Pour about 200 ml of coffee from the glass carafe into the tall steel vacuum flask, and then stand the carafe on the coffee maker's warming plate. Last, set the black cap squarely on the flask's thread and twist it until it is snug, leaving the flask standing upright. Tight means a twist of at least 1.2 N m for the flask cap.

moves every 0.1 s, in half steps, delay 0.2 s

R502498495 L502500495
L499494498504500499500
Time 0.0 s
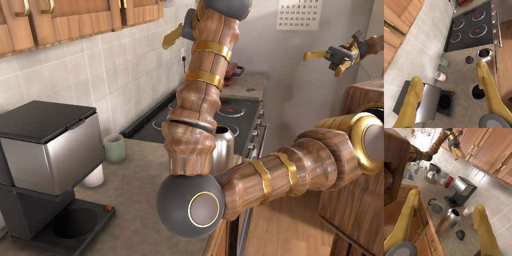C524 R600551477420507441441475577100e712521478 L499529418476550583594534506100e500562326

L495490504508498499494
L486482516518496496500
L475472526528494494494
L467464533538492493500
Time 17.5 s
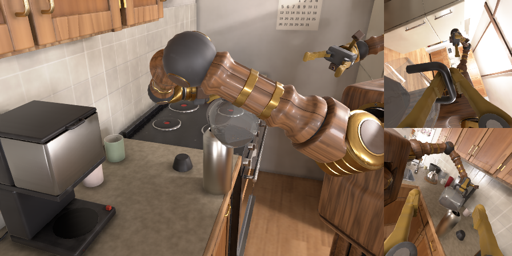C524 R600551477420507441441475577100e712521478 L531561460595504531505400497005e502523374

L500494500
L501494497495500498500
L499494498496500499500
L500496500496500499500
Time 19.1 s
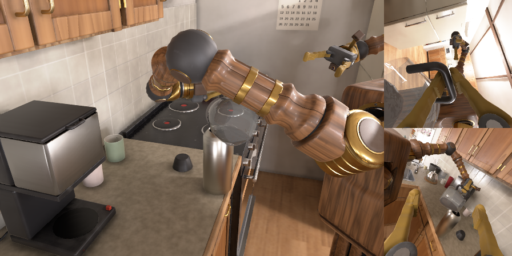C524 R600551477420507441441475577100e712521478 L530561464595503530501400507005e502523379

hold
hold
L504496492500500500500
L509498478510500505500
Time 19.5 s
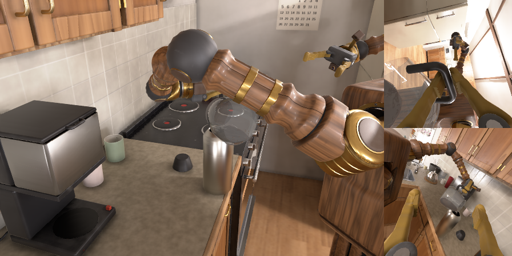C524 R600551477420507441441475577100e712521478 L530560465595503531501400508005e503523379

L514500463522500509500
L520502448533500514500
L521502441540500515500
L522506439542500517500e485524471
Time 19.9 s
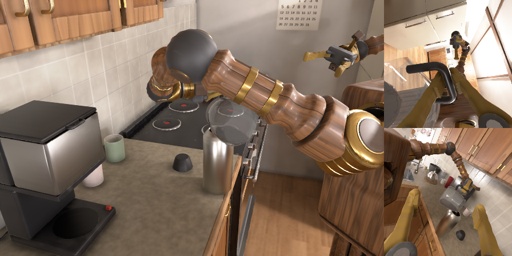C524 R600551477420507441441475577100e712521478 L531561462595504531504400499005e501523374

L519510442540500517500e484528474
L516510451534500513500
L514506461525502510500
L508502476515502507500
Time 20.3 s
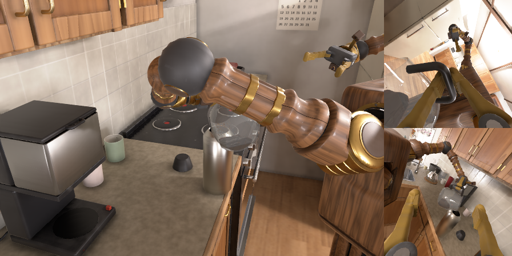C524 R600551477420507441441475577100e712522478 L534563453594505533513403477005e499526364

L505498485
hold
hold
hold
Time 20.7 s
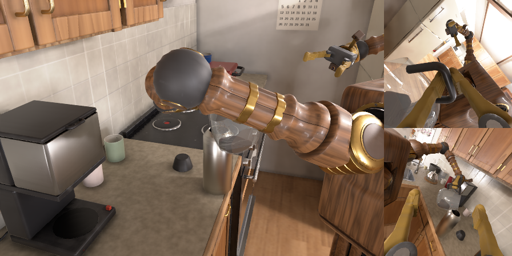C524 R600551477420507441441475577100e712521478 L536564449595506532517408466005e498528359

hold
hold
hold
hold
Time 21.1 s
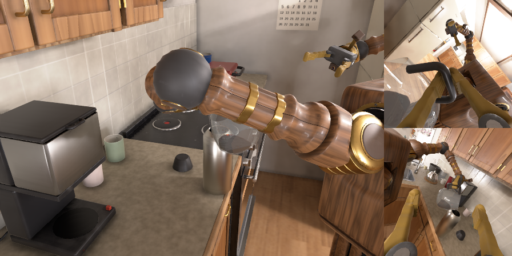C524 R600551477420507441441475577100e712521478 L536564449595506532517408466005e498528359

hold
hold
hold
hold
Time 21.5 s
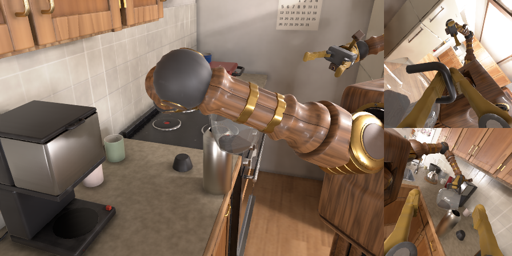C524 R600551477420507441441475577100e712521478 L536564449595506532517408466005e498528359

hold
hold
hold
L491498486500494500500
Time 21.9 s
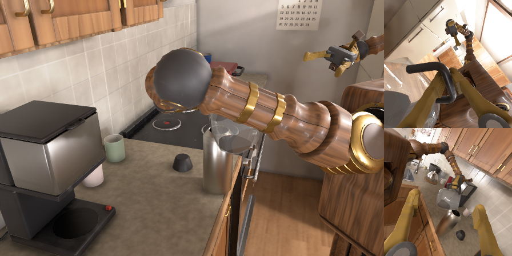C524 R600551477420507441441475577100e712521478 L536564449595506532517408466005e498528359

L479502478500490500500
L458506466500482500500
L439510456498476501500
L415512452498466501500
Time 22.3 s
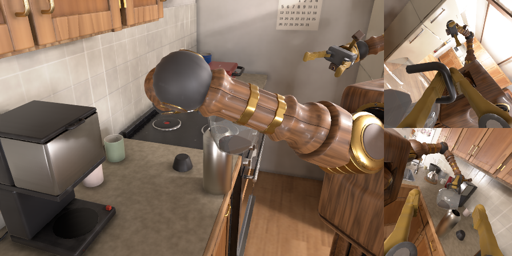C524 R600551477420507441441475577100e712521478 L534565448593506536518408466005e498530354

L399512456500460500500e499522462
L390512465503458501500e501510480
L388512479503458503500e504480516
L392510490505456507500e504464535
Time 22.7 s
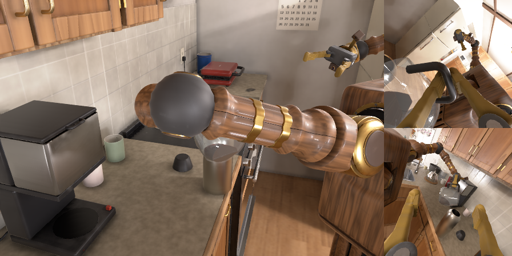C524 R600551477420507441441475577100e712521478 L519568442584505554524407471005e499535341

L399510498505454509500e503462544
R503498497 L413508502507454512500e501468544
L425510504507454512500e500474542
L436510504507454514500e502474542
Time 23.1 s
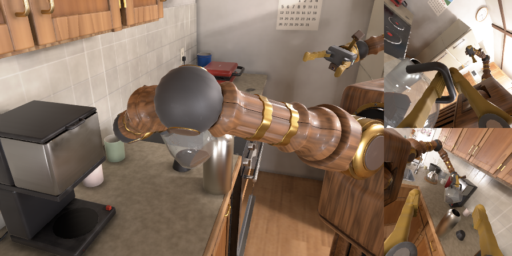C524 R600551477420507441441475577100e712521478 L500570442567505574534409475005e501528342

L447512506508454516500e502476540
L457514505507456519500e500482536
L465514504505456519500e498486530
L474518503505456519500e498490529
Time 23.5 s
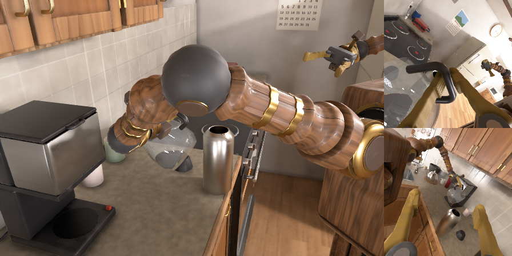C524 R599551477420507441441475577100e712521478 L488573443544505590548414482005e504522343

L482516502504458522500e497494527
L488516502504460524500e496498525
L493516498503460526500e492504520
L497516497503460526500e487512517
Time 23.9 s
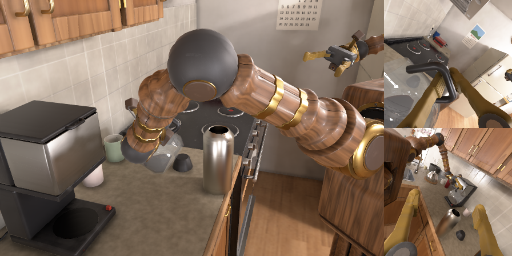C524 R599551477420507441441475577100e712521478 L483578445518507598561421494005e506518344

L501522496501462527500e483518519
L501526496499464528500e479518537
L501534491496464529500e475526537
L500550487491464529500e466542536
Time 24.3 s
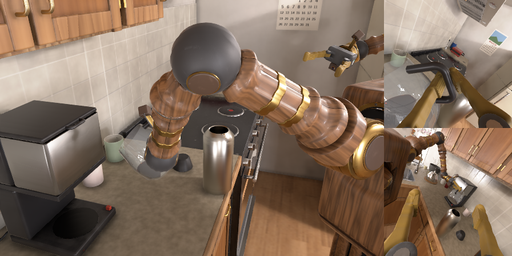C524 R599551477420507441441475577100e712521478 L481582445492506600572431510005e506518345

L499552485491464529500e461554533
L496556482489466529500
L493558479488468532500
L485564476484468533500
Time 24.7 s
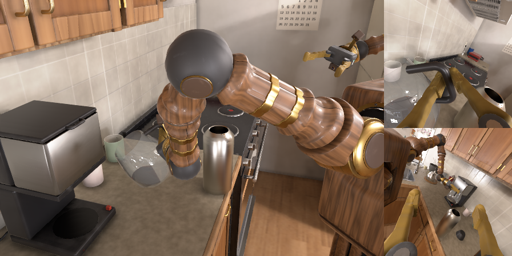C524 R599551477420507441441475577100e712521478 L481590444469506595578445529005e502523349

L479568471483470534500
L471574468480472533500
L464576464480472533500e468586541
L453582459477476532500e474584539
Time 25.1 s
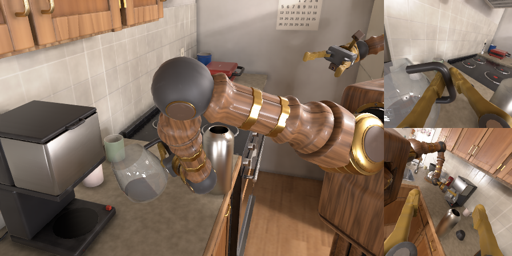C524 R599551477420507441441475577100e712521478 L477602441450506586580464549005e496535353

L446584458477480532500e478578546
L437580461479486529500e484570549
L429572468481490524500e488558549
L419554482483494517500e493542556
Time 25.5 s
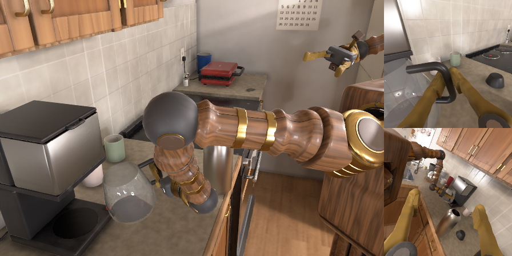C524 R599551477420507441441475577100e712521478 L469617435437505578576486563005e492549357

L414534497487498511500
L407514513492500507500
L402502523
L402496529
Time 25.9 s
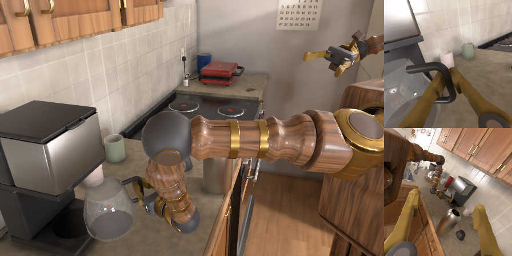C524 R599551477420507441441475577100e712521478 L454627433434504575575498566005e492554361

L406494530
L422496526
L439502520
L461506514
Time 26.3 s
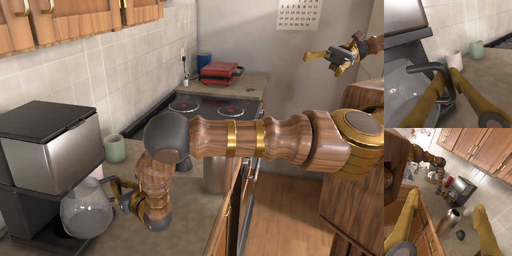C524 R599551477420507441441475577100e712521478 L437629438434504575575498566005e491557367

L479508507
L492504503
L497504499
hold
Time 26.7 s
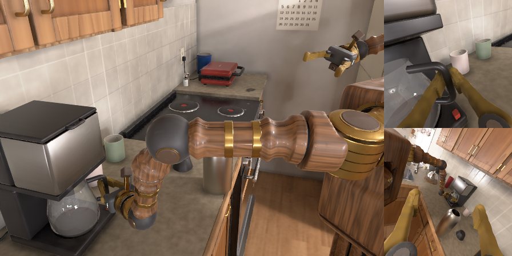C524 R599551477420507441441475577100e712521478 L430630441434504575575499566005e492560370

hold
hold
L501500497499500498520
hold
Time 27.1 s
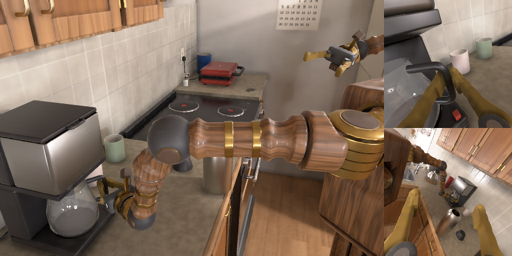C524 R600551477420507441441475577100e712521478 L430631441434504575575500566005e492561372

hold
hold
L504494494
L510494486
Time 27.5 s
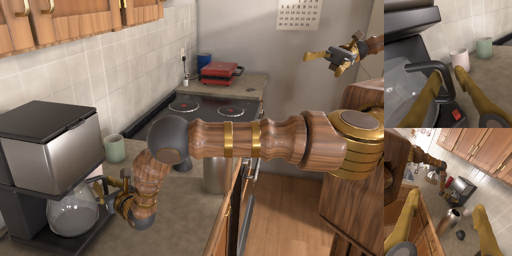C524 R599551477420507441441475577100e712521478 L430632441434505575575500566026e492561372

L518494474
L534492458
L544492446
L543492448
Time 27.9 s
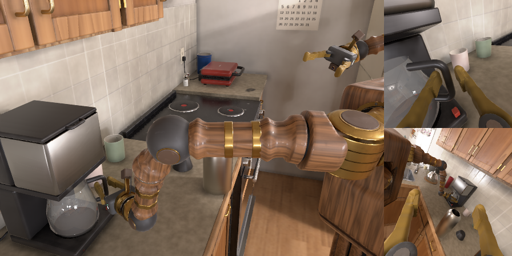C524 R599551477420507441441475577100e712521478 L432631439434505575575500566026e491559368

L534492458
L518494474
hold
hold
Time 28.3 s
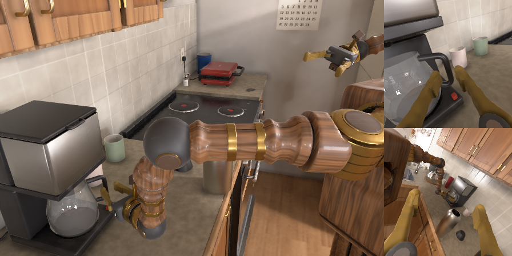C524 R600551477420507441441475577100e712521478 L438631432434505575575500566026e491558361

hold
R496506499499504498500 L509502507497504499504
R485518501498510494500 L519510523493508498513e501506561
R468538505498518488500 L535524551486516497500
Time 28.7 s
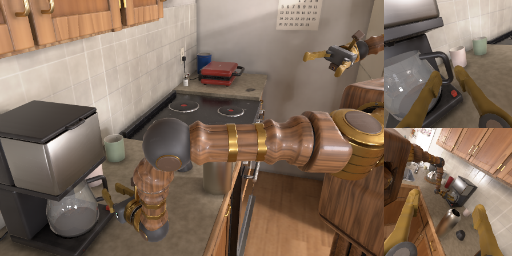C524 R599551477420507441441475577100e712521478 L439631431434505575575500566026e491558361

R454558508496528482500 L550536573479522495513
R441576507497534480500 L564542589476526494500
R435588502497538480500 L571546597474530492513
R431598497498538482500 L577542600471532491500
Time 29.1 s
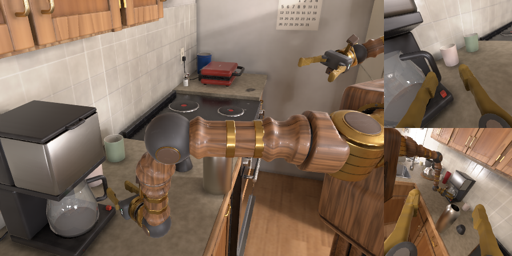C524 R593559479414512450449481584100e708522480 L445636441442513580581503558051e492557371

R431600491496538484500 L578536597471532491514
R442588487497532486500 L568524582474528492500
R453574483497524491500 L555516563478522493500
R461562476498518494500 L546508549483518493500
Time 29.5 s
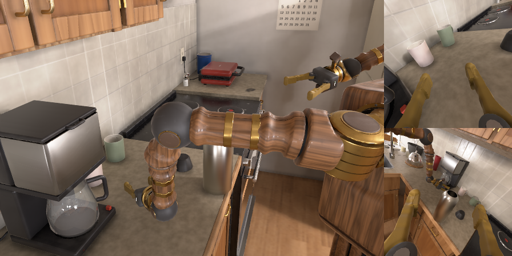C524 R581575479407521470467487593100e703534488 L458644459458529586591507542075e494556384

R463558473499516496500 L542508546483518495512
R464558477499518496500 L542506546483518495500
R464558483499520498500e462660505 L542504546483518495500e526502565
R465558485498522501500e454630495 L544504544483520495500
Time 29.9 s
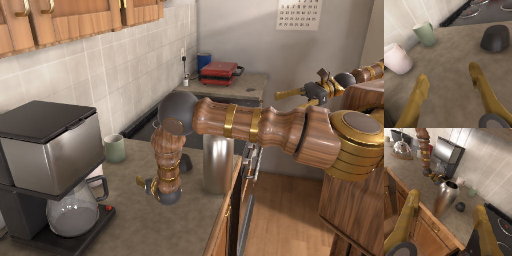C524 R573586477405525480477489597100e701562493 L466646469469540586595508530087e497553391

R458562483499524503500 L547502549481522494510
R446576481499530503500 L556502556476528492500
R434588477498534505500 L566498563473532491504
R427594473497538510500 L567496561471534491500e534508564
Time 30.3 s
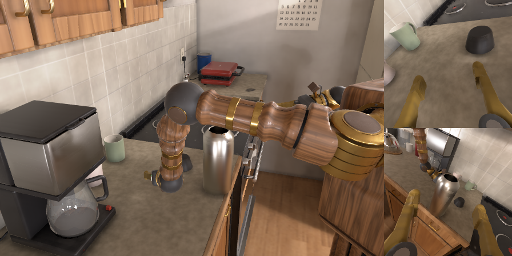C524 R568595475404525490487489599100e696581492 L472647476480549585598507519096e499551397

R423594470496540512500 L560492553471530491500e543504572
R423590468495540515500 L552486549472528493500
R425584470493540517500 L544480544477522496500
R428574473494538519500 L534478535484514497500
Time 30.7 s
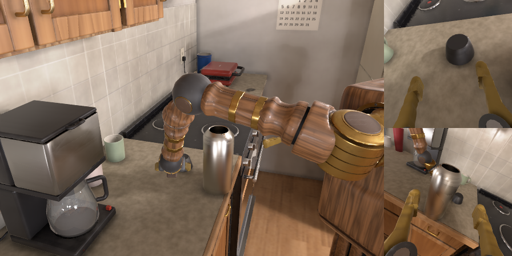C524 R553612471403520512511492599100e679618473 L484647489501564577600503497100e505547406

R438558476495534517500 L525482521
R452542479496526512500 L515490505497502499500
R469526486496518508500
R486514490
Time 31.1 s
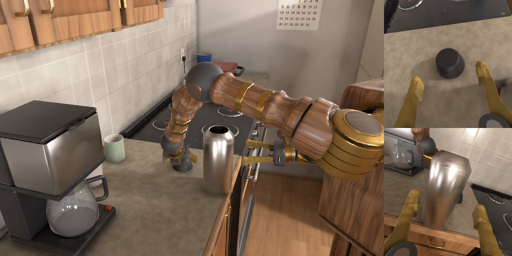C524 R541624467406511532532498595100e667634447 L489644496508571570599500488100e511544413

hold
L501498491
L501498491
hold
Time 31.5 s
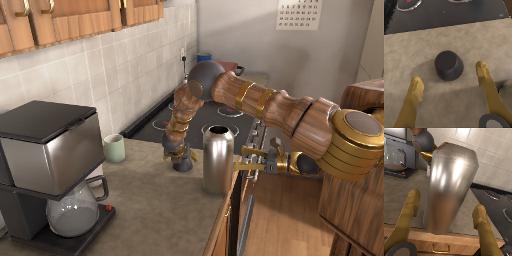C524 R538626466408509537537500593100e664636441 L489644497509571570599500488100e511544414

hold
hold
R502498495 L502498493
hold
